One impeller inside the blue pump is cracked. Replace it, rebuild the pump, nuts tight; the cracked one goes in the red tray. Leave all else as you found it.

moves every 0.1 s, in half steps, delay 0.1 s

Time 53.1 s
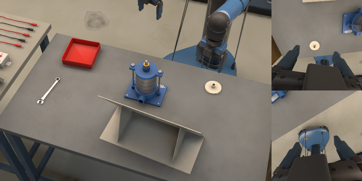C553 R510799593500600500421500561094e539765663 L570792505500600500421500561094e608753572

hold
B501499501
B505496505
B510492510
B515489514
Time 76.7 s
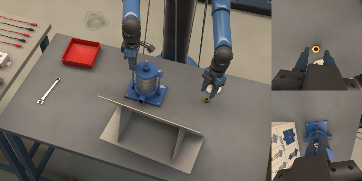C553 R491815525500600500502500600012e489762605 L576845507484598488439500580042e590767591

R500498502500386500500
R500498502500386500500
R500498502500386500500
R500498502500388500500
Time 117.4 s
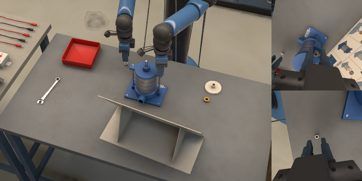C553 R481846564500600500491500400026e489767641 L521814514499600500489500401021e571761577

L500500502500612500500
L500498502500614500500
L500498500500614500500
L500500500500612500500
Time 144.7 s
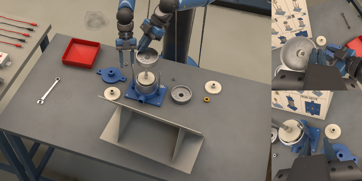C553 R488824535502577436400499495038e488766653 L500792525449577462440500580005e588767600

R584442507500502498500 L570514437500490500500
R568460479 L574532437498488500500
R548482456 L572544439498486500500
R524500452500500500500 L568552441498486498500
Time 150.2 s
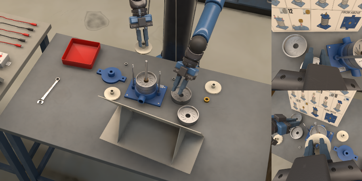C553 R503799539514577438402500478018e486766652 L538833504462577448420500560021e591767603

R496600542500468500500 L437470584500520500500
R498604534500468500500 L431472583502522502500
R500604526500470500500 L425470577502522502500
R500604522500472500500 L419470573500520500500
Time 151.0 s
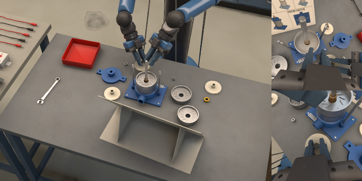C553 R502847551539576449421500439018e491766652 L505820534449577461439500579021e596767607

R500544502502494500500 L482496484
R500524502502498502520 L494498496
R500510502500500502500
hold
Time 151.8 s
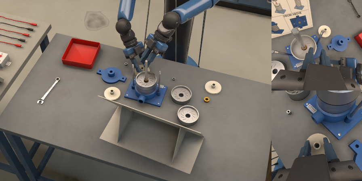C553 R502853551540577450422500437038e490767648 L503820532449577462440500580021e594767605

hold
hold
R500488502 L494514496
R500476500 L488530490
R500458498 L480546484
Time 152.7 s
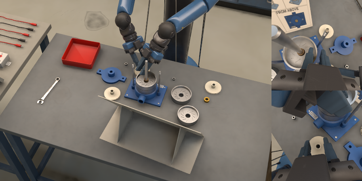C553 R502842552540577450422500437038e491766654 L497832528449577462440500580021e587767599

hold
hold
L500498500500500500479
hold
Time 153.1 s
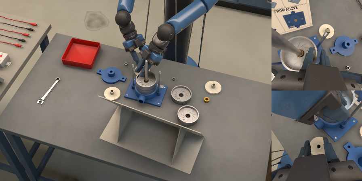C553 R502841552540577450422500437038e491766654 L497833528449577462440500580021e587767599

L500500500
hold
hold
hold
hold
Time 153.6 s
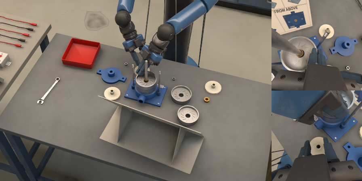C553 R502841552540577450422500437038e491766654 L497833528448577462440500580005e587767599

hold
L502484500
L500464500
L498436498
L500416500
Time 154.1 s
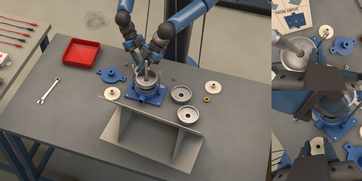C553 R502841551540577450422500437038e491766654 L497830528449577462440499580005e588767600

L500408500
R500498498 L500406500
R502488486500508500500 L498406500
R506478472500516500500 L498408498
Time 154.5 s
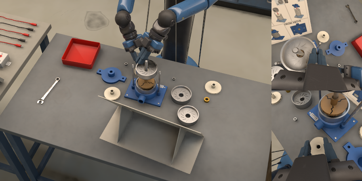C553 R502841551540577450422500437038e491766654 L497811528449577462440500580005e589767601

R508468456500532500500 L502418496
R506460444500546500500 L506428496
R508454442500550500500 L516444490
R508452442500552500500 L536468480
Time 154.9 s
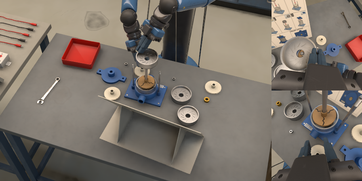C553 R503834542527577442410500457038e488766653 L498793527449577462440499580005e588767600

R508454442500552500500 L552488474
R508460452500542500500 L566510467498498500500
R506468464498528500500 L578528461498496500500
R502482480498514498500 L584542459
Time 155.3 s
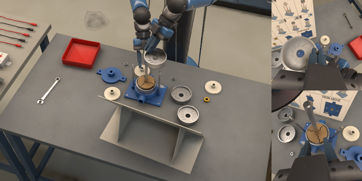C553 R505823529503577436400499494038e487767643 L511792521448577462440499580005e591767603

R500494494 L582548459498496500500
L580554463
L578556463498496498500
L576558463498494498500
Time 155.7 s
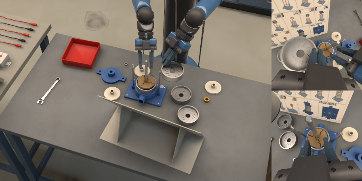C553 R506822527502577436400500498038e487767642 L527802513448576461439499579005e593767606

L576560463
L576562463500496498500
L574562463500496498500
L572562463498496498500
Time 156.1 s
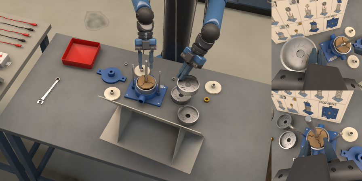C553 R506822527502577436400500498038e487767642 L546818503450577460436499577005e591767605

L572564465498496498500
L570566467500496498500
L568566467500496498500
L568568465
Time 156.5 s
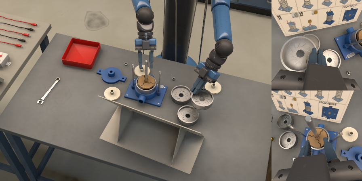C553 R505822527502577436400500498038e487767642 L561833495451576458434499575005e591767596

L564570468498498498500
L550562478
L532550488500498498500
L514534494
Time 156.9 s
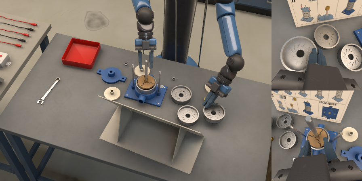C553 R506822527502577436400500498038e487767642 L574848489451576458433499575005e593765583

L504522498500498498516
L500510502
L500500502498500498500
L500500502
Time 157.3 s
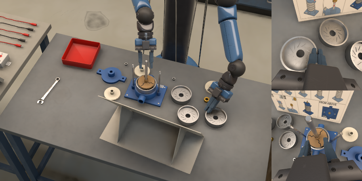C553 R505822527502577436400500498038e487767642 L575852489452577457433499574017e593765581

hold
hold
hold
hold
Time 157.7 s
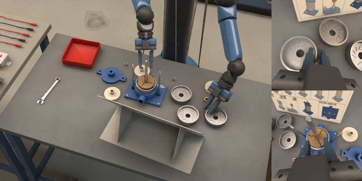C553 R506822527502577436400500498038e487767642 L575852489452577457433500574021e593765581

R500512490 L500484500
R500528478 L500468502500498500500
R502544468 L502462512500486500500
R502550462 L506460524500470500517
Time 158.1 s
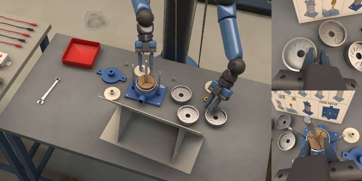C553 R506826524502577436400500498038e488767637 L575848489454577456431500572021e592766587

R502538470 L510470540500452500500
R502522482 L514480550500438500500
R500510494 L514488550500440500500
L512492540498448500500
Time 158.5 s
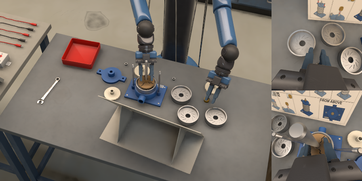C553 R506834518502577436400500498038e489767631 L577843497470577444412500547021e590767604

R500498502500500500462 L510496534498450502500
L510498532500452502500
L512500532500454500500
R500500498 L512500534500454500500
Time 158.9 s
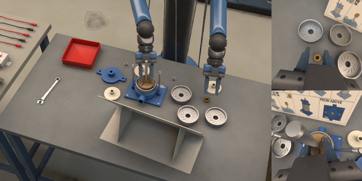C553 R506834518502577436400500498038e489767631 L580841506496577436400500506038e593766618

L512498536500452500500
L514498540500448500500
L514498546498444500500
L516498556498440500500
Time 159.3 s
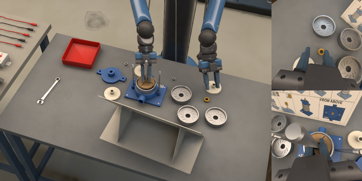C553 R506834518502577436400500498018e489767631 L583841515520577439405500468038e598765619

L516500560500442500500
L512500550500456500500
L508500534500474500500
L504502518500488500500
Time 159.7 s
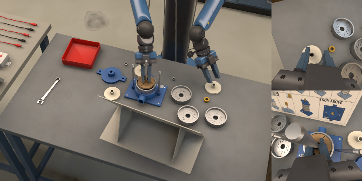C553 R506834518502577436400500498018e489767631 L586841526541576450423500436038e601765618

hold
hold
R500482500
R500462500
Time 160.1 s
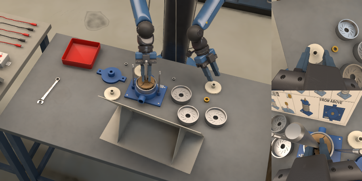C553 R506834518502577436400500498018e489767631 L586841527543576451425500434038e601765618

R500438500
R500418500
R500408502
R500408500
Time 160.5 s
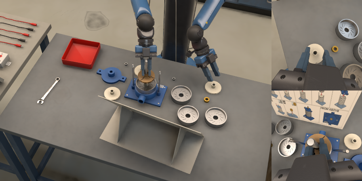C553 R506818518502577436400500498018e489767634 L586841527543576451425500434038e601765618

R500408500
R500412500
R494426506500504502500
R480446514500508502500
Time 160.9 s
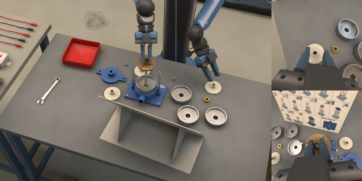C553 R506798518501577436400500498018e489767633 L586841527543576451425500434038e601765618

R452474532500514500500
R426498549500522500500
R414516557500530500500
R412526559500534500500
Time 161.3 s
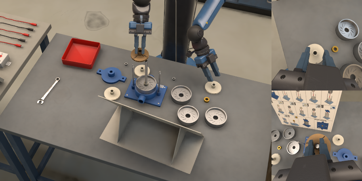C553 R494794526493577436401500511018e488767642 L586841527543576451425500434038e601765618

R416530557500536500500
R422530553500538502500
R426532551500538502500
R428532549500538500500
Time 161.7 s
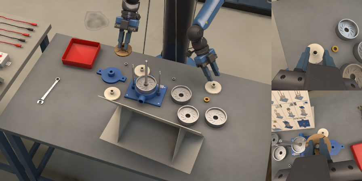C553 R475801538476577441408500538018e488766654 L586841527543576451425500434038e601765618

R430532549500538500500
R432532549500538502500
R434534549500536502500
R434534547500536500500
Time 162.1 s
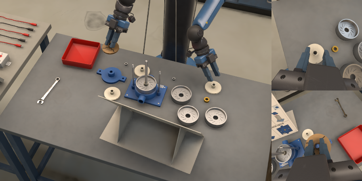C553 R462807548462577449420500560018e490765658 L586841527543576451425500434038e601765618

R434534547500538500500
R432536549502538500500
R432538551502536502500
R430540553500536502500
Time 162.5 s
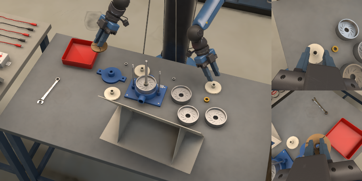C553 R445816560448577464443500582018e494764659 L586841527543576451425500434038e601765618

R428544555500538500500
R424548557500536500500
R424550557500532502500
R432552553500528502500
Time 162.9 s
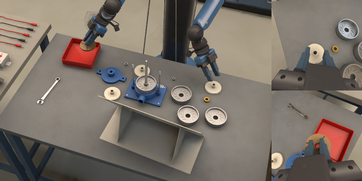C553 R429827573440577479467500595018e498765655 L586841527543576451425500434038e601765618

R452544536500520500500
R472532520502512500500
R488516508
hold
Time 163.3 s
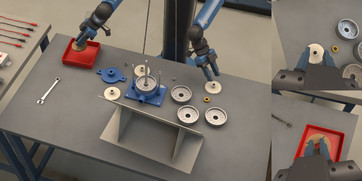C553 R420835579437577487480500598018e498766651 L586841527543576451425500434038e601765618

hold
hold
R502510500
R504526500
R506546500
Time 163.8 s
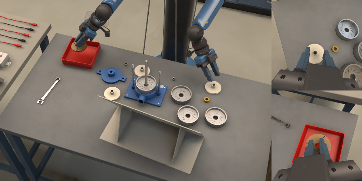C553 R419838580437577488480499598018e497766650 L586841527543576451425500434038e601765618

R508560500
R508554500
R508540498
R506526500
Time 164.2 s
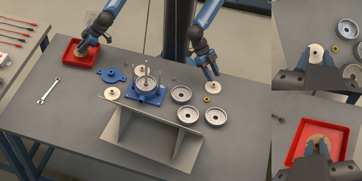C553 R421848580437577488480499598018e495766647 L586841527543576451425500434038e601765618

R502516500498500500520
R502508500
hold
hold
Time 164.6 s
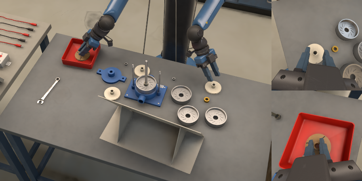C553 R422852579437577487480500598019e494767646 L586841527543576451425500434038e601765618

hold
hold
hold
hold
R500482502 L502512498
